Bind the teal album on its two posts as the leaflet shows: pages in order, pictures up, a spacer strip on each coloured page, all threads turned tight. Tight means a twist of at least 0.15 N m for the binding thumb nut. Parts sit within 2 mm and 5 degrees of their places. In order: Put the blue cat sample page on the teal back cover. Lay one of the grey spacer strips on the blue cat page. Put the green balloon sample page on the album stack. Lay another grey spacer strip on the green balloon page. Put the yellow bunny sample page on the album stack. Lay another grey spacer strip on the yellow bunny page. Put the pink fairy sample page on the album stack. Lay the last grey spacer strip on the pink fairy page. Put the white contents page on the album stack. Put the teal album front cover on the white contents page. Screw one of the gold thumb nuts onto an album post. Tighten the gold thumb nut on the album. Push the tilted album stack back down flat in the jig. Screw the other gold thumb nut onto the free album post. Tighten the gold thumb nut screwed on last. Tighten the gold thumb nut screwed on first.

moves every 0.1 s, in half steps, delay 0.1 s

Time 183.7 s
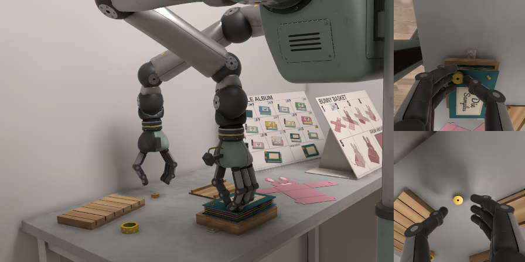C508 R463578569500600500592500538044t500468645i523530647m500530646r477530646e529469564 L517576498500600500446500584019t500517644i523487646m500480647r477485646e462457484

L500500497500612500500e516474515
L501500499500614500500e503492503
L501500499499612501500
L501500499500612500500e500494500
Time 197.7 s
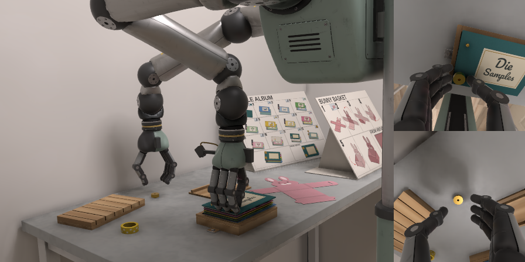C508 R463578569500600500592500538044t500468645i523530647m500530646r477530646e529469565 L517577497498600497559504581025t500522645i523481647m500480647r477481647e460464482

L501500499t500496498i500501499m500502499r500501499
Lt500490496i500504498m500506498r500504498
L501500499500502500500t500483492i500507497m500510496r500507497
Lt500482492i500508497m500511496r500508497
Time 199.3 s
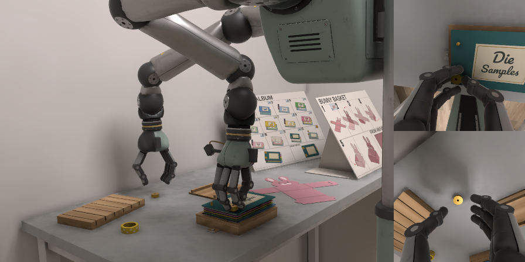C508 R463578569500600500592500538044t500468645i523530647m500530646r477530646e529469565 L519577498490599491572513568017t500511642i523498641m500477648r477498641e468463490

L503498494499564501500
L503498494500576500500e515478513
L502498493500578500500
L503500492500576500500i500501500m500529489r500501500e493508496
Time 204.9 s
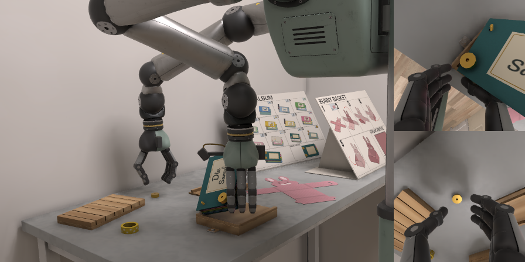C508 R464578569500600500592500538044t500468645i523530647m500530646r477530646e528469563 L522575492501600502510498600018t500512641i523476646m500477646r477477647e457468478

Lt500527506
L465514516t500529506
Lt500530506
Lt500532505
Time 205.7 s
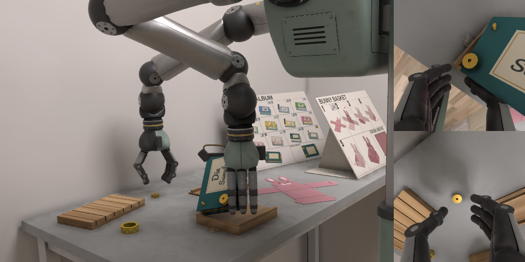C508 R464577568500600500592500538044t500468645i523530647m500530646r477530646e528469563 L523575490502600500510500600025t500519643i523477646m500477646r477477647e457468478

Lt500536504
Lt500536503
Lt500536503
Lt500536503
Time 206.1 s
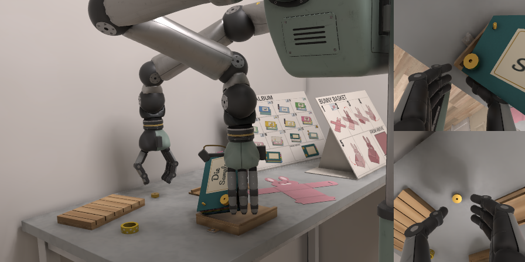C508 R464577568500600500592500538044t500468645i523530647m500530646r477530646e528469563 L523575490503600499510500599028t500523644i523477646m500477646r477477647e457468478

hold
hold
Lt500532502
hold
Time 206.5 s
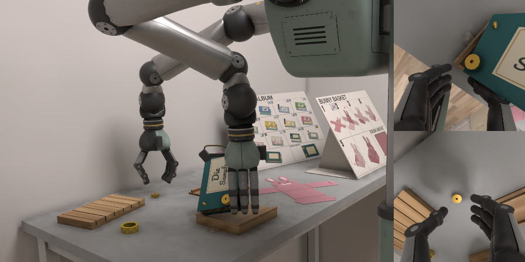C508 R464577568500600500592500538044t500468645i523530647m500530646r477530646e528469563 L523575490503600499511500599032t500526645i523477646m500477646r477477647e457468477

Lt500530501
Lt500528501
hold
Lt500525502
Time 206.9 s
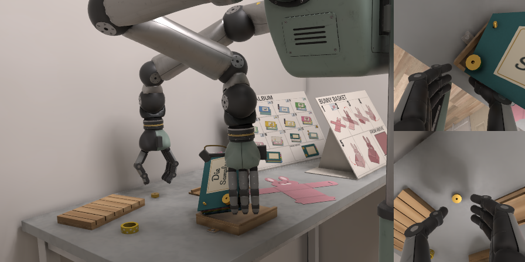C508 R464577568500600500592500538044t500468645i523530647m500530646r477530646e528469563 L524575490504600500511500599033t500528645i523477646m500477646r477477647e457468477

Lt500524502
Rt500499501i500503500m500502501r500503501 Lt500523502
Rt500489504i500517502m500512503r500515502 Lt500522502
Rt500473504i500542499m500527503r500540501 Lt500521502
Rt500462500i500557490m500537500r500555492 Lt500521503
Rt500465497i500550485m500533497r500550486 Lt500520503
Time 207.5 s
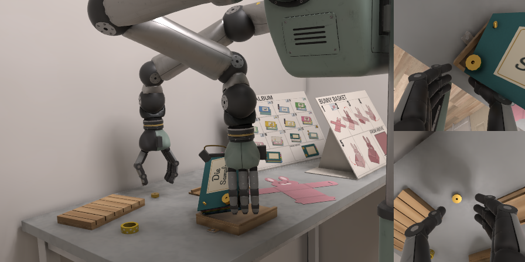C508 R464577568500600500592500538075t500454649i523556649m500547650r477555650e528469563 L523575491504600500511500599032t500526644i523477646m500477646r477477647e457468477

Rr500531486 Lt500520503
Rt500489497i500514491 Lt500520503
Rt500495498i500510492r500512491
hold
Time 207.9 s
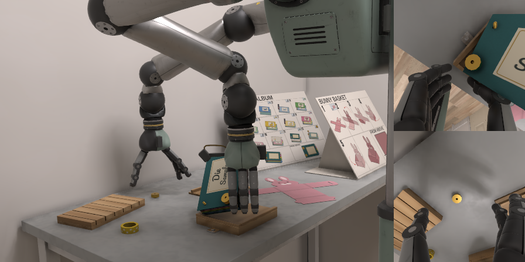C508 R464577568500600500592500538126t500427646i523596634m500573647r477595635e528469563 L523575491503600500511499599029t500524644i523477646m500477646r477477647e457468477

R496498501 Lt500520504
R499488499
R503470497
R509450495
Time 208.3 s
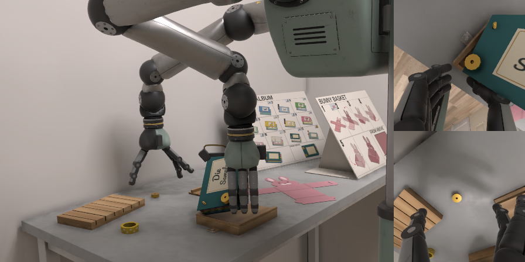C508 R464576568500600500592500538126t500425645i523602630m500573647r477602630e529468564 L523575491503600501511499599028t500523644i523477646m500477646r477477647e457468477

R517430486499504499500
R532420476497512494500
R542420463495524491500
R554432450493536487500
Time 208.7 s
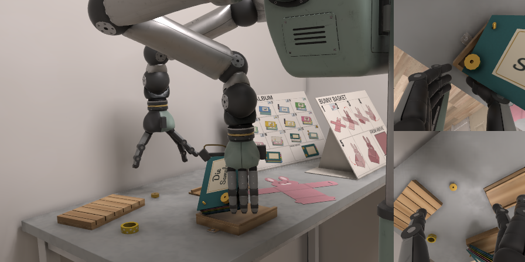C508 R470561565500600500594500534126t500425645i523602629m500574647r477602629e534456572 L523575491502600501511499599027t500522644i523477646m500477646r477477647e457468477

R560442441493542484500e526462522
R562450440493544484500e525456518
R563458438491546484500e525460518 Lt500522504
R564470437491546484500e526474519
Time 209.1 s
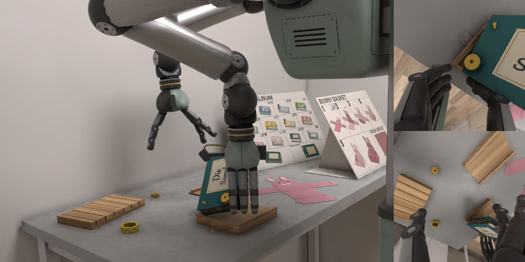C508 R485545550509599493600491501126t500424645i523602629m500574647r477602629e542445579 L523575491502600501510499599027t500522644i523477646m500477646r477477647e457468477

R566482439492546483500e528484521
R564492440492542486500e526492519
R561498443492540486500e525502521
R557506447492536486500e522518521
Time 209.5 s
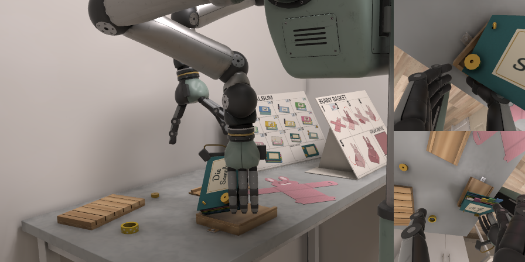C508 R501541536514598483593481469126t500424645i523602629m500574647r477602629e548443584 L523575491502600501510499599028t500522644i523477646m500477646r477477647e457468477

R544510456493530490500e519526518
R526508473496520493500 Lt500523503
R512506486497510494500
hold
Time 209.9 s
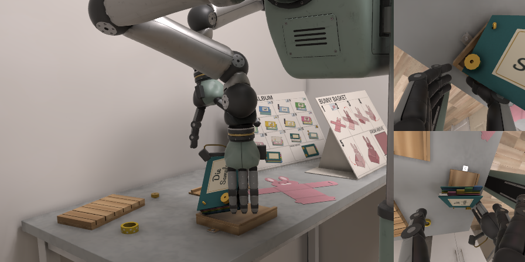C508 R511542527516596477584475452126t500424645i523602629m500574647r477602629e551447587 L523575491502600501510499599028t500522644i523477646m500477646r477477647e457468477

R494502500
hold
Lt500523504
hold
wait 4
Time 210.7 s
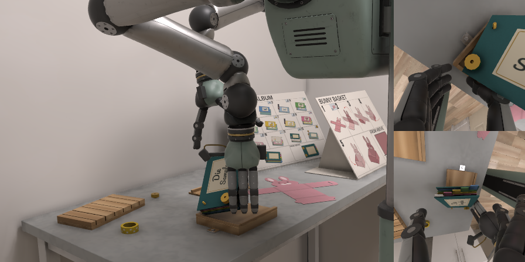C508 R511542527517596476584474452126t500424645i523602629m500574647r477602629e552447587 L523575491502600501510499599028t500522644i523477646m500477646r477477647e457468477

R490504504
R487506504
R486506502
hold
hold
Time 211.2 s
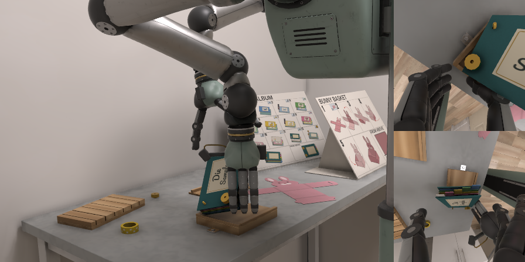C508 R510543527517596476584474452126t500424645i523602629m500574647r477602629e551447587 L523575491502600501510499599028t500522644i523477646m500477646r477477647e457468477

hold
R497516500499502499500 Lt500524503
R500530497
R502544496497504497500
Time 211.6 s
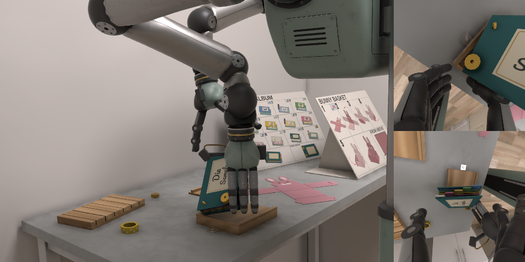C508 R511546527517596476583473452126t500424645i523602629m500574647r477602629e551449587 L523575491502600501510499599028t500523644i523477646m500477646r477477647e457468477

R502552493499506496500
R502548493 Lt500523504
R500536494499502499500
R499520499499502499500
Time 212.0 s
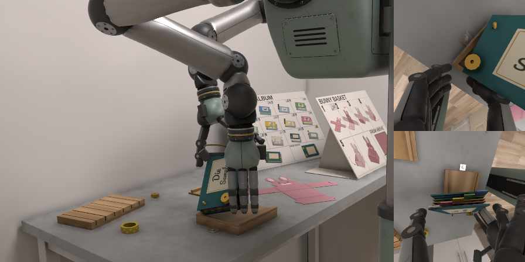C508 R512555525518595475581471450126t500424645i523602629m500574647r477602629e549455586 L523575491503600501510499599028t500523644i523477646m500477646r477477647e457468477

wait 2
R493502501
Rt500502500m500498500
Rt500505500m500495500
Rt500509500m500492500
Rt500510500m500490500
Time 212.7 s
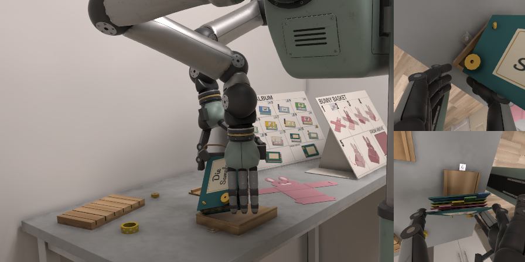C508 R513556525518595474581471449124t500428645i523602629m500570647r477602629e550457587 L523575491503600501510499599028t500523644i523477646m500477646r477477647e457468477

Rt500511500m500489500
Rt500509500m500496500
Rt500505500m500501500
Rt500498501i500499501m500493501r500499500
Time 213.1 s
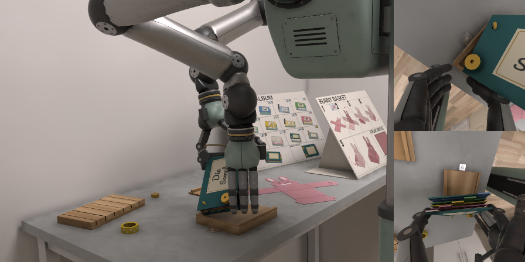C508 R513556525518595474581471449107t500438645i523602629m500562647r477602629e550457587 L523575491503600501510499599028t500523644i523477646m500477646r477477647e457468477

Rt500502502i500494505m500485502r500496503
Rt500506502m500480502r500494505
Rt500508502i500494505m500483502r500494505
Rt500512501i500494505m500481500r500494505
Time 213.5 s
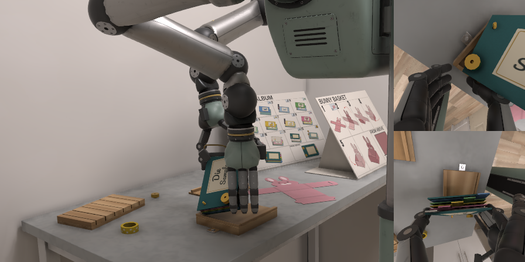C508 R513556525518595474581471449105t500436646i523598633m500559647r477598633e550457587 L523575491503600500510499599028t500523644i523477646m500477646r477477647e457468477

Ri500493505r500494505
Ri500493505r500493505
Rt500510501i500493504m500481501r500493504
Ri500493504r500496503
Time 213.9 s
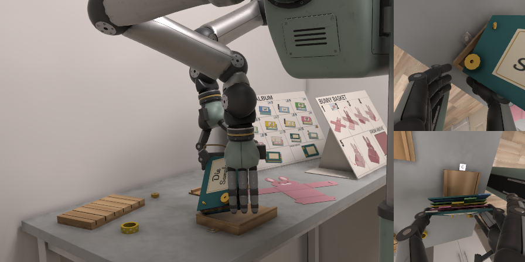C508 R513556525518595474581471449104t500438646i523590639m500559647r477591639e550457587 L523575491503600500510499599028t500523644i523477646m500477646r477477647e457468477

Ri500493504r500495503
Ri500493504r500495503
Rr500498501
Rr500498501
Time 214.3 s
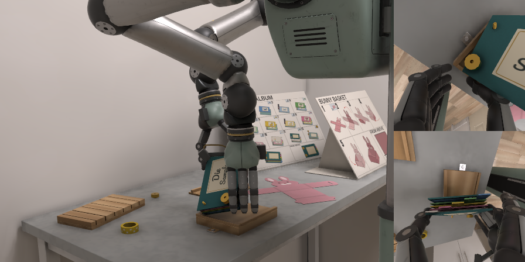C508 R513556525518595474581471449104t500438645i523582643m500559647r477585642e550457587 L523575491503600500510499599028t500523644i523477646m500477646r477477647e457468477

hold
L460514518t500523503
L467510514500490506500
Ri500499500r500498501 L477506511500494503500
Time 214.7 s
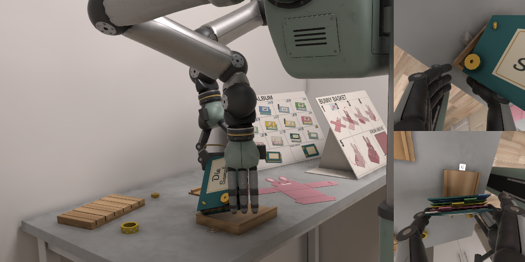C508 R513556525518595474581471449103t500438645i523580644m500559647r477584643e550457587 L523575491503600500510499599028t500523644i523477646m500477646r477477647e457468477

L486504505499496501500t500522503
L494502503500496500500t500520503
Ri500498501r500498501 L499498499501496501500
L502492493501496501500t500513502
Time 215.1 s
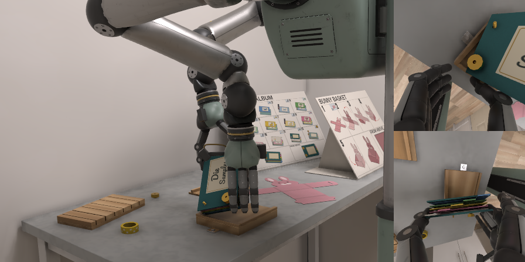C508 R512556526519595474581470450102t500439645i523579645m500559646r477582643e549456587 L523575490504600500512499599036t500531646i523477646m500477646r477477647e457468478

L497486491t500510501
L492482488t500503500
L484472480t500499500
L473464474t500495500
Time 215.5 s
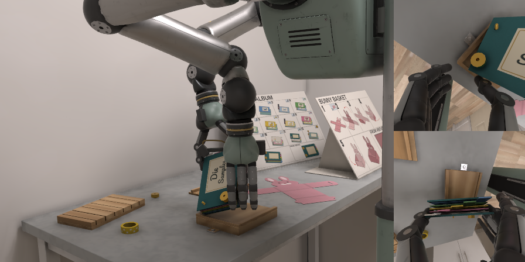C508 R512556526518595474581470449100t500439645i523577646m500556647r477581644e550456587 L521570487503600501511499599045t500539647i523477646m500477646r477477647e455465476

L450468476t500490499
L426476482500500503500t500488498
L399484485501498507500t500489498e452458402
L392490486503498506500e456464388
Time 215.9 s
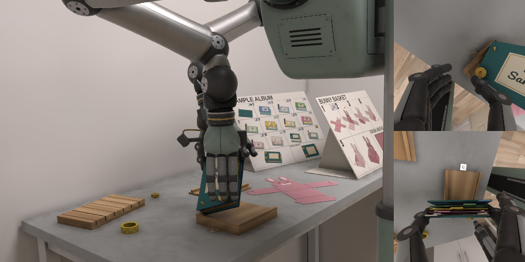C508 R512556525518595474581470449098t500439646i523577646m500555647r477581644e550457587 L506565483501600501511499599034t500528646i523477646m500477646r477477647e446457459

L390492485505500509500t500496499e463474381
L392494481507500510500e472498376
L393494477507498510500e480508373
L395494475507498513500e491510379
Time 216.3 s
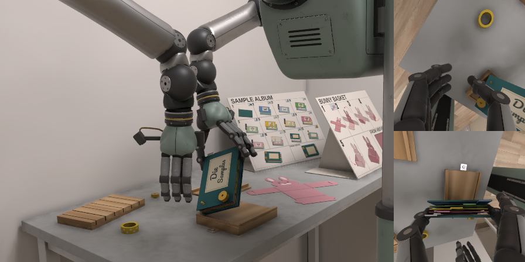C508 R512556525518595474581471449098t500439646i523577646m500555647r477581644e550456587 L481563479494600506510495599030t500525645i523477646m500477646r477477647e439454431

L406498476507500513500e501516392
L420498479504500510500e506512415
L444498484504500507500e505500446
L468500492503500506500e505500470
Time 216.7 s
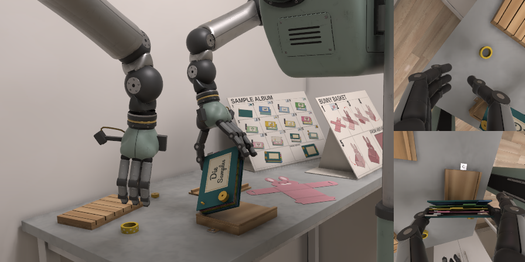C508 R512556525518595474581471449098t500439646i523577646m500555647r477581644e550456587 L464563475488599510511492599030t500525645i523477646m500477646r477477647e439456415

L487498498
hold
L503498500
hold
